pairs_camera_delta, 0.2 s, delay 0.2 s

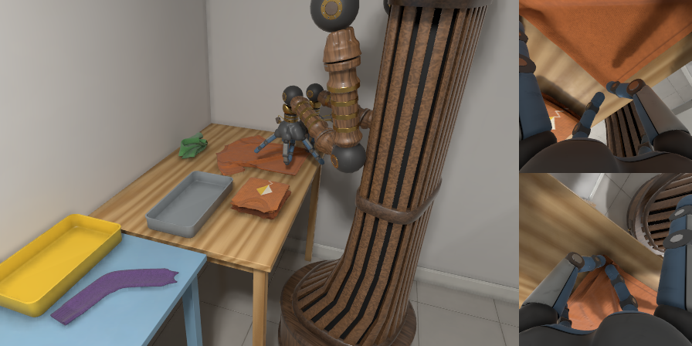R 249 -121 1860, -2 88 47, -50 39 -77, 7, tips 0 -13 178, 139 0 164, -1 13 178, -143 0 160. L 125 -58 1629, -3 88 47, 33 -43 84, 11, tips 0 15 179, 146 0 157, 0 -16 179, -145 0 159. Base. Camera 1580, 2 -88 -47

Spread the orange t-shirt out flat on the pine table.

R: position x=+0 y=+1 z=+0 rotation rx=+0.1 ry=+0.0 rz=-0.1 grip=+2 thumb thumb_x=+0 thumb_y=+0 thumb_z=+0 index index_x=+5 index_y=+0 index_z=-4 middle middle_x=+0 middle_y=+1 middle_z=+0 ring ring_x=+1 ring_y=+0 ring_z=+0 | L: position x=+18 y=+16 z=+9 rotation rx=-0.1 ry=+0.1 rz=-0.3 grip=+1 thumb thumb_x=+0 thumb_y=+0 thumb_z=+0 index index_x=-1 index_y=+0 index_z=+0 middle middle_x=+0 middle_y=+0 middle_z=+1 ring ring_x=-2 ring_y=+0 ring_z=-1 | base forward=+0 left=+0 turn_left=+0.0
